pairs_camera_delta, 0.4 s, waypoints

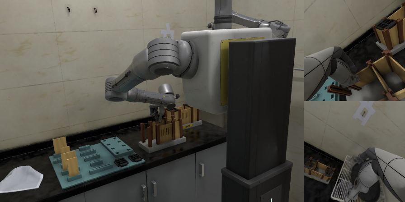R 376 -327 1638, 5 97 25, -39 -21 90, 104, tips 9 -10 133, 25 112 135, 7 113 135, -11 113 131. L 39 117 1533, 2 96 28, 54 23 -81, 6, tips 16 -35 134, 17 -66 136, 7 -48 74, -11 -45 66. Base. Camera 647, -5 -97 -25

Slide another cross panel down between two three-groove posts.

R: position x=+0 y=+0 z=+0 | L: position x=-41 y=-22 z=-36 rotation rx=-0.5 ry=+0.5 rz=+0.0 grip=-1 thumb thumb_x=+0 thumb_y=+1 thumb_z=+0 index index_x=+0 index_y=+0 index_z=+0 middle middle_x=+0 middle_y=+2 middle_z=+5 ring ring_x=+0 ring_y=+1 ring_z=+5 | base forward=+0 left=+0 turn_left=+0.0
